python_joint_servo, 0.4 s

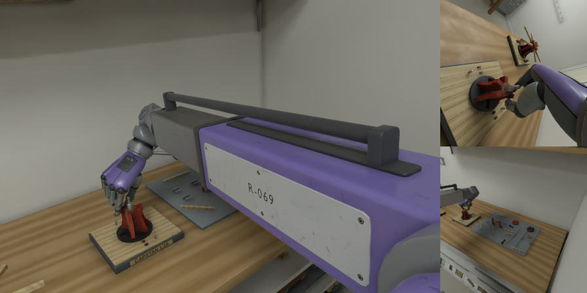R joints 8 85 230 41 -95 -133, 741 27 89, 28 18 -94, -48 88 3, 3, tips 15 32 122, 16 67 123, 7 34 77, -8 29 69, -18 31 63. Torso joints 698. Base. Camera 50 214 498, 75 -54 -37, -61 -79 -7
arm.servo_j([0.143, 1.476, 0.230, 0.720, -1.661, -2.328])
arm.gripper.move(0.003)
arm.move_thumb(0.015, 0.032, 0.122)
arm.move_index(0.016, 0.067, 0.123)
arm.move_middle(0.007, 0.034, 0.077)
arm.move_ring(-0.008, 0.029, 0.069)
arm.move_little(-0.018, 0.031, 0.063)
torso.move(0.698)
base.move(0.000, 0.000, 0.000)

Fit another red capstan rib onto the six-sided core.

arm.servo_j([0.147, 1.502, 0.232, 0.726, -1.661, -2.287])
arm.gripper.move(0.006)
arm.move_thumb(0.015, 0.029, 0.122)
arm.move_middle(0.007, 0.037, 0.086)
arm.move_ring(-0.008, 0.030, 0.076)
arm.move_little(-0.018, 0.032, 0.071)
